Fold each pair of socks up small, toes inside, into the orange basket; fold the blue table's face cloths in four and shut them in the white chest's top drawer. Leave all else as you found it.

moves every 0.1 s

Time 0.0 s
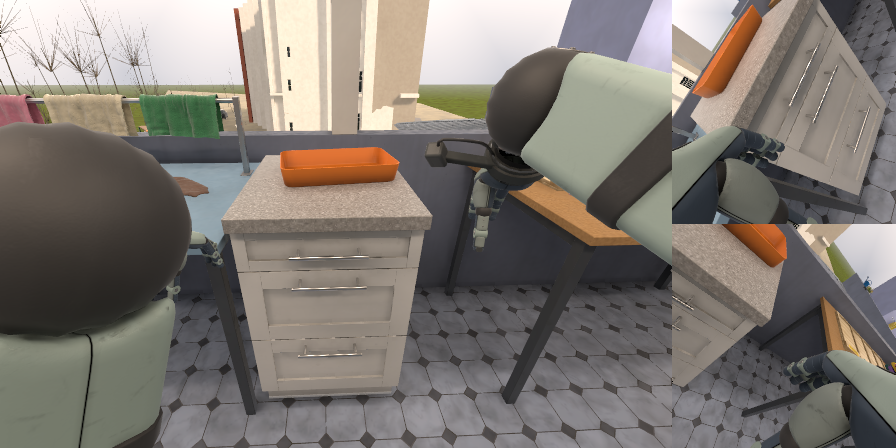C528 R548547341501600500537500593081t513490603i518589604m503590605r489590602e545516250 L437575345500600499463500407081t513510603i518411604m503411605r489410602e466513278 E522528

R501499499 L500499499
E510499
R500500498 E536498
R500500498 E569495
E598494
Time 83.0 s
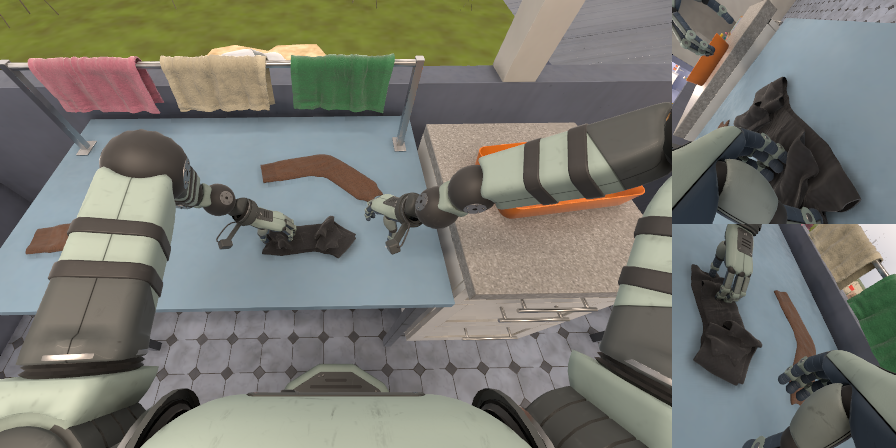C558 R522636338500600500443500582060t513503605i518575606m503575606r490576602e578535297 L456665346501600501401501487050t513492605i518430605m503429605r489429602e438562312 E500557

hold
Lt500500499
Lm500500501
L500502499
hold
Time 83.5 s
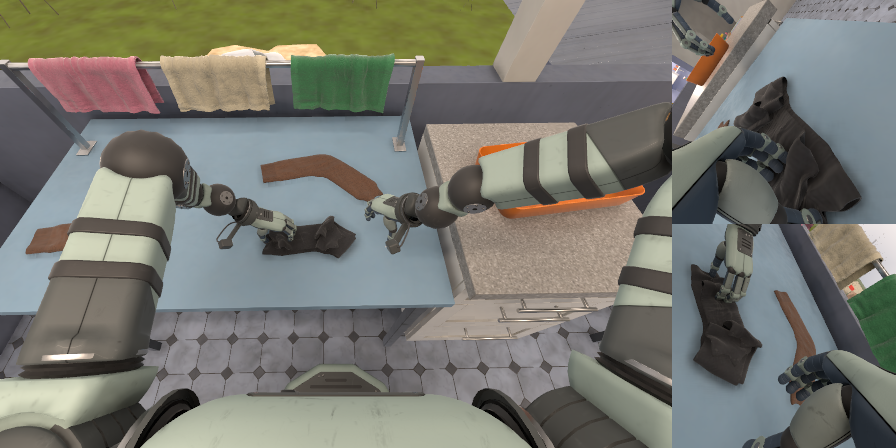C558 R522636338500600500443500582060t513503605i518575606m503575606r490576602e578535297 L456665346501600501401501487050t513492604i518430605m503430605r489429602e438562312 E500557

hold
hold
Lt500496500i500503500m500503500r500503500
L501502499t500494500i500505500m500505500r500505500
L502503499i500505500
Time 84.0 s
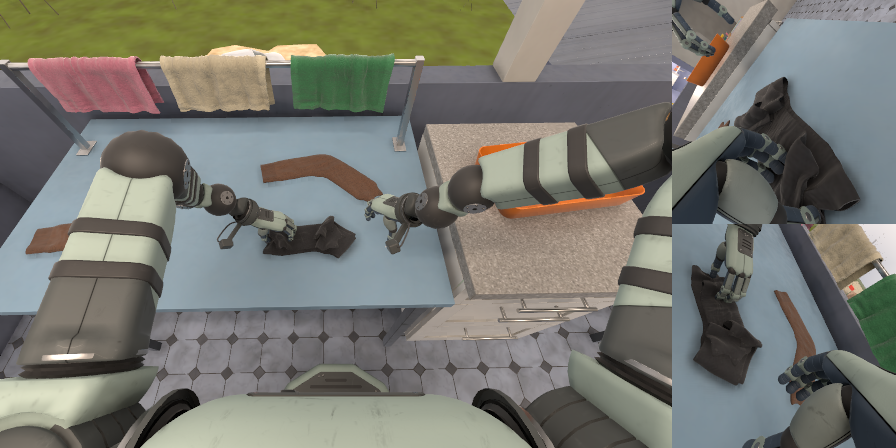C558 R522636338500600500443500582060t513503605i518575606m503575606r490576602e577535297 L457665346501600501401501487043t513488604i518433605m504432605r489433602e438562312 E500557

L502502499t500495500i500505500m500505500r500505500
L501502499i500505500m500504500r500505500
L501502499t500496500i500505500m500504500r500506500
L501502499t500496500m500504500r500506500
L501503499i500504500m500504500r500506500
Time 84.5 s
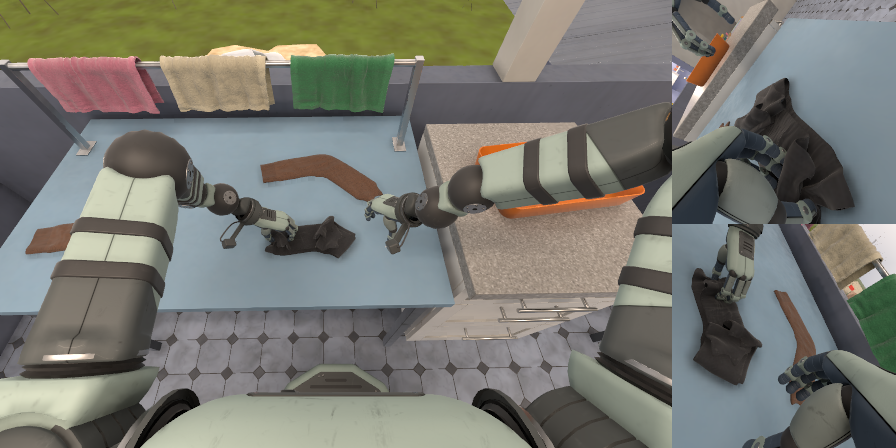C558 R522636338500600500443500582060t513503605i518575606m503575606r490576602e577535297 L458665347501600501401501487032t513483604i518438605m504438605r489441603e439562312 E500557

L501503499t500497500i500504500m500504500r500506500
L501502499t500497500i500504500m500504500r500506500
L501502499t500497500i500504500r500506500
L501503499t500496500i500504500m500504500r500506500
L501503499i500504500r500506500
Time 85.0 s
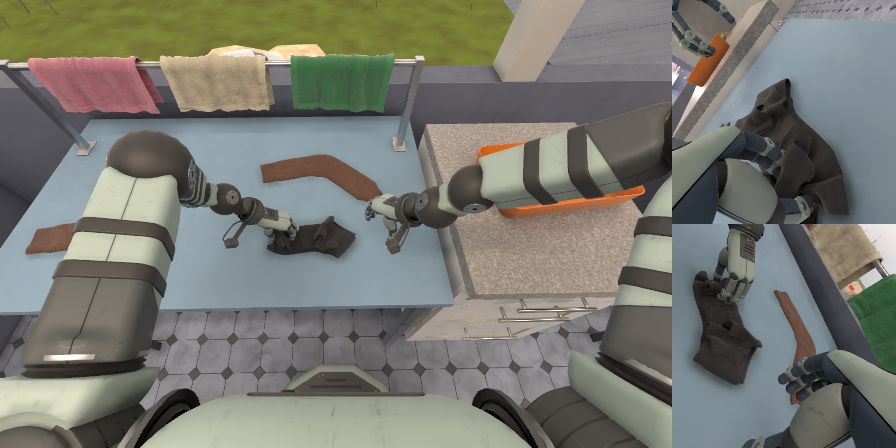C558 R522636338500600500443500582060t513503605i518575606m503575606r490576602e577535297 L460665347501600501401501487024t513480604i518443605m504444604r489450603e440562312 E500557

L501503499t500496500i500504500m500503501r500506500
L501502499t500496500i500504500m500503501r500506499
L501502499t500496500i500504500m500504500r500506499
L501503499t500496500i500504500m500504500r500506500
L501503499t500495500i500504500m500504500r500505500
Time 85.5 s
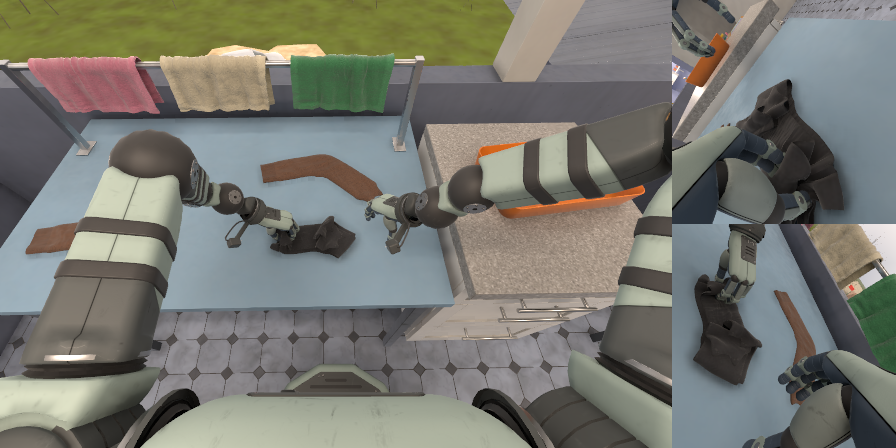C558 R522636338500600500443500582060t513503605i518575606m503575606r490576602e577535297 L461665347501600501401501487014t513475604i518449605m504449605r489459602e441562312 E500557

L501502498t500495500i500504500m500504500
Lt500495500i500504500m500504500
Lt500494500i500505500m500504500
Lt500493499i500505500m500504500
Lt500494499i500506500m500505500
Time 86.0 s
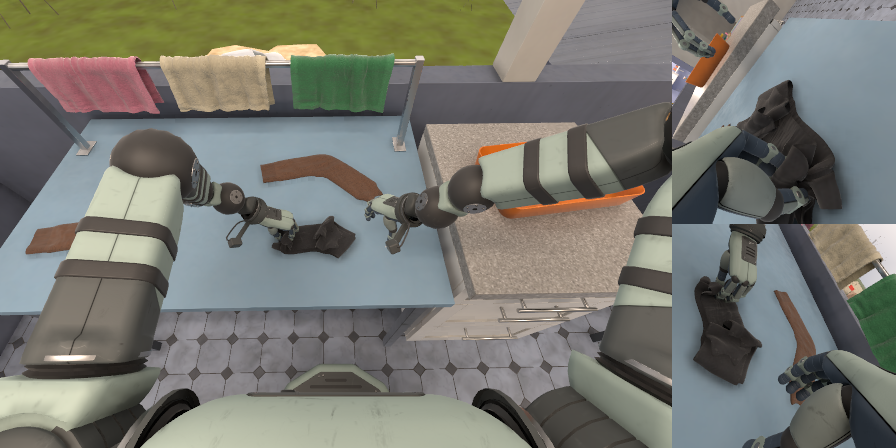C558 R522636338500600500443500582060t513503605i518575606m503575606r490576602e577535297 L461664347501600501401501487007t512473605i518452606m504453606r489461602e441562312 E500557

Lt500497499i500502499m500505500
Lm500506500
Lt501491498i499506498m500502499
Lt502476491i498515495m500506496
Lt505463482i498522491m501509494
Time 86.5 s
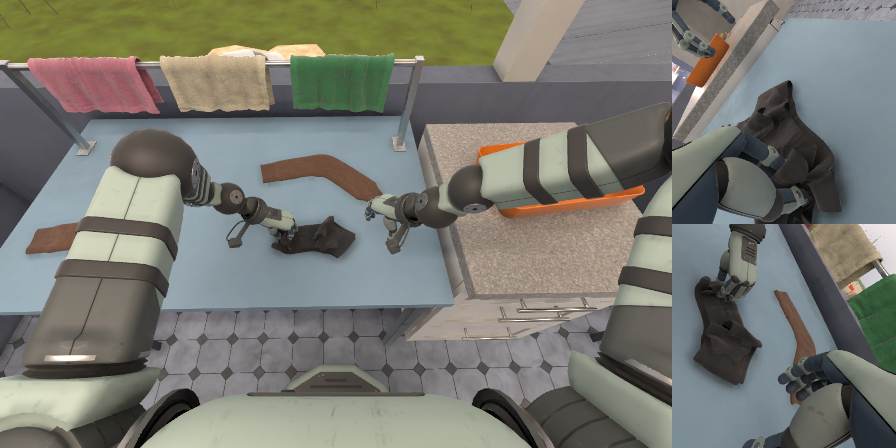C558 R522636338500600500443500582060t513503605i518575606m503575606r490576602e577535297 L461665347501600501401501487004t512472605i516455606m503456605r489461602e441562312 E500557

L498502499t506459476i499524487m501511493
Li499524487
Lm499511494
hold
hold
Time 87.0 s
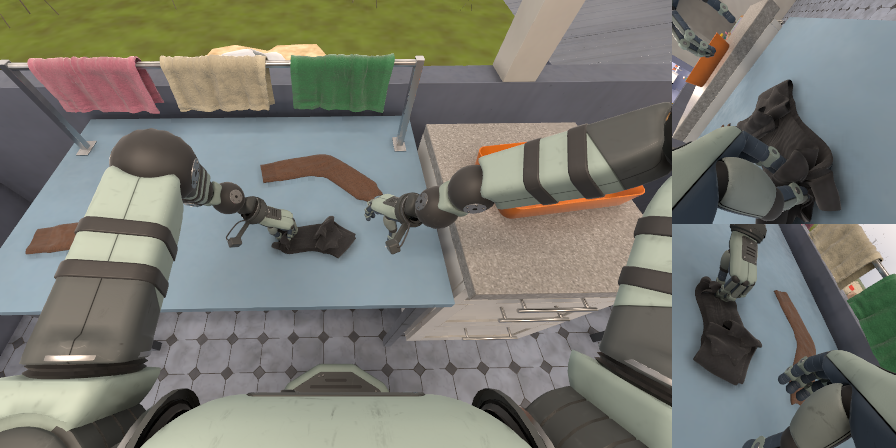C558 R522636338500600500443500582060t513503605i518575606m503575606r490576602e577535297 L461664347500600501401501487003t513471605i518456606m508455605r489461602e441562312 E500557

hold
Le496502500
Le486498499
Le477497498
Le473498497
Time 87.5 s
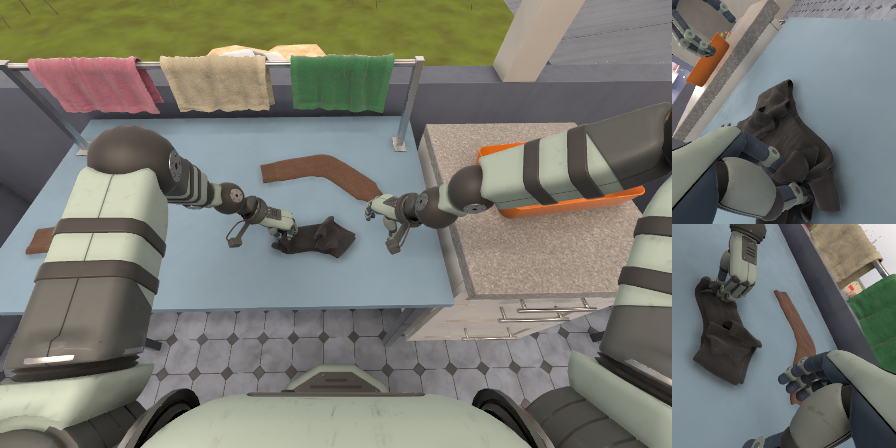C558 R522636338500600500443500582060t513503605i518575606m503575606r490576602e577535297 L461664347501600501401501487003t513471605i518456606m507455605r489461602e436560312 E500557

Le473499496
Le472501495
L499503498500500501500e472505495
Le474506494
Le476509494
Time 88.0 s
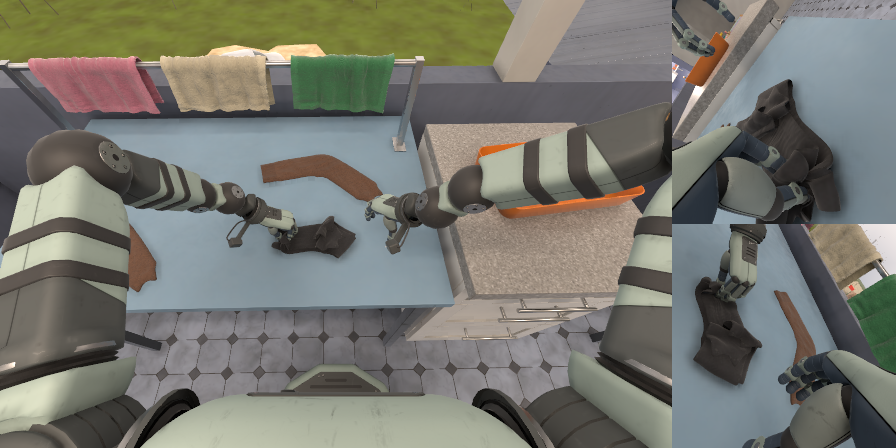C558 R522636338500600500443500582060t513503605i518575606m503575606r490576602e578535297 L461665347500600501401500487003t513471605i518456606m507455605r489461602e422560309 E500557

Le477512494
Le479513494
Le480514493
Le481517493
L499502498e481518492
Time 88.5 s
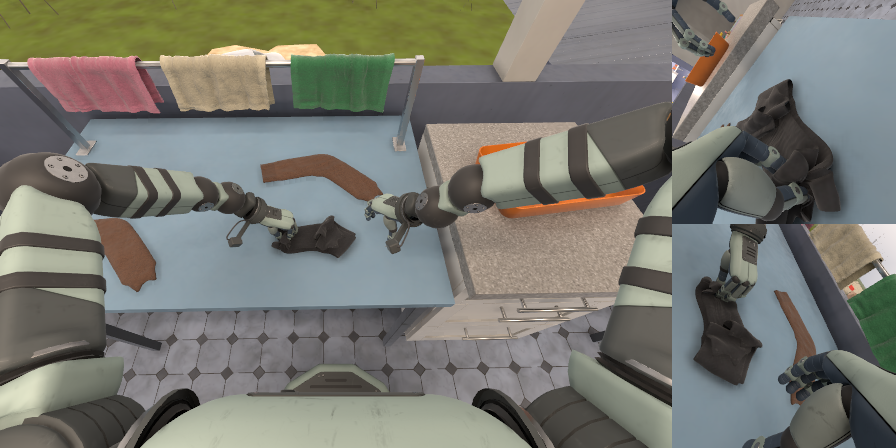C558 R522636338500600500443500582060t513503605i518575606m503575606r490576602e578535297 L462664347500600501401500487003t513471605i518456606m507455605r489461602e410565305 E500557

R501499499 L499499498499500501500e489511495
R503499499 L500495498499501502500
R506499498 L502490498499501503500
R507498498 L504486499499501503500m497512494
R507498498 L505486498499501503500
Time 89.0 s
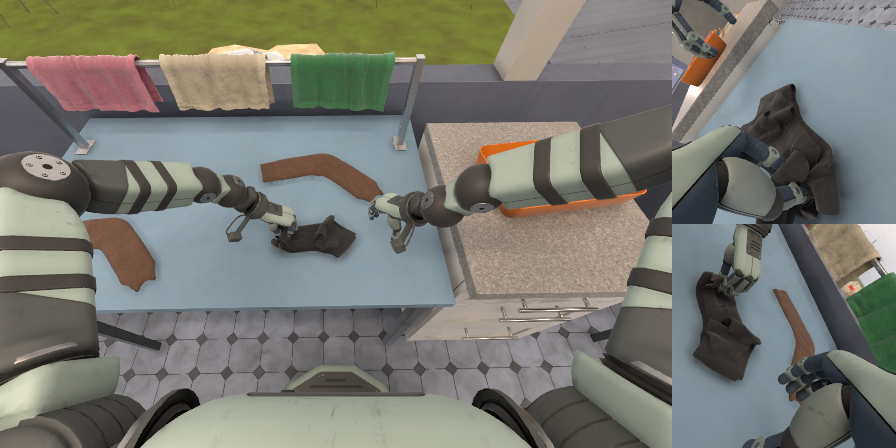C558 R524635338500600500443500582060t513503605i518575606m503575606r490576602e579534295 L462659347496600499401496488003t513471605i518456606m505456605r489461602e408563304 E500557

R507499498 L506486498499502504500
R507499498 L508485499500502506500i497524487m500512493
R508499498 L510485499500501507500
R508499498 L513486499499501508500
R508499498 L514486499499502508500
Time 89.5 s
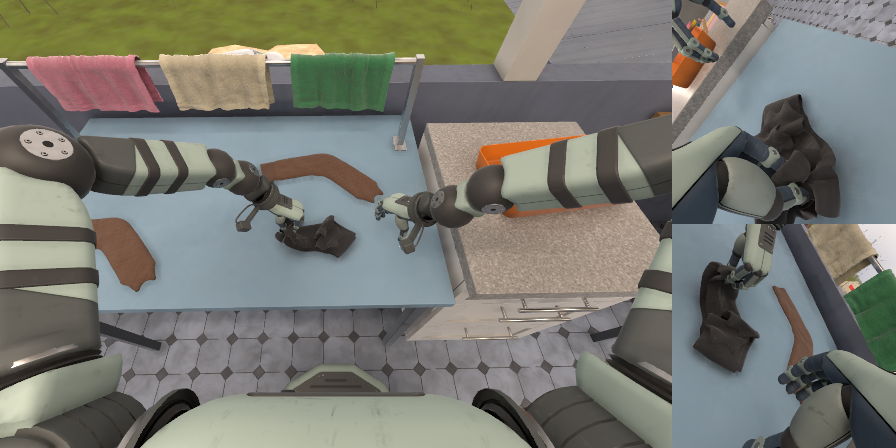C558 R528635337500600500443500582060t513503605i518575606m503575606r490576602e583534293 L467652346485599498402484491002t512471605i518456606m503456605r489461602e415555306 E500557

R509498498 L516488499499502509500
R509498498 L517491498499502509500
R508499498 L519493499500503508500
R508499498 L520494498500503508500t506459476
R509498498 L520496498500503509500e530498506
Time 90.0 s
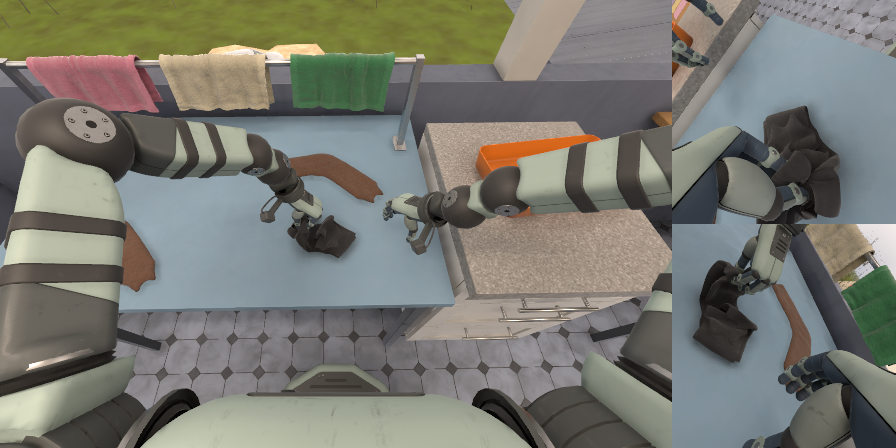C558 R532634337500600500443500582060t513503605i518575606m503575606r490576602e586534290 L476648346469595498405469496002t512471605i518457606m503456605r489461602e429550308 E500557

R509498498 L520498498500502509500
R508498498 L520501498500502508500m501512494
R508499498 L519504498500502508500
R507499498 L518506497500502508500
R507499498 L517507497500501507500
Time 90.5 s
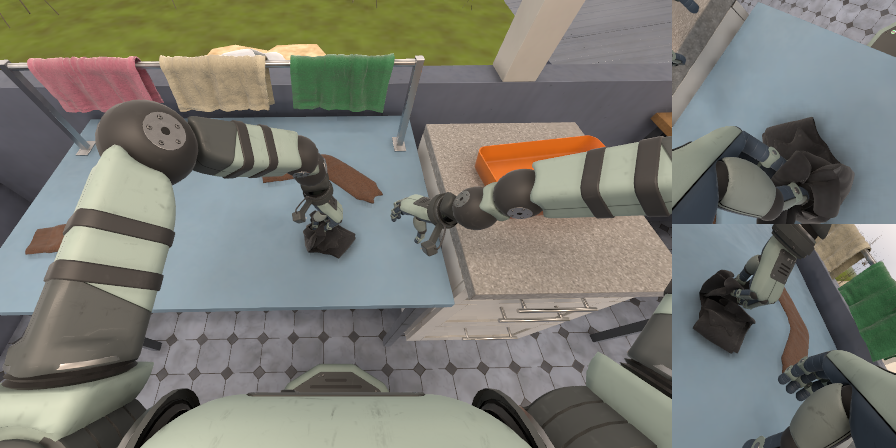C558 R537635336500600500443500582060t513503605i518575606m503575606r490576602e590535288 L486651346455589499411455499002t512471605i518457606m504456605r489461602e445551310 E500557

R507498498 L515507498500501506500
R506498499 L513507498500501506500
R505498499 L511508498500501506500
R505498498 L509508498500501506500
R504499498 L508508498500501505500
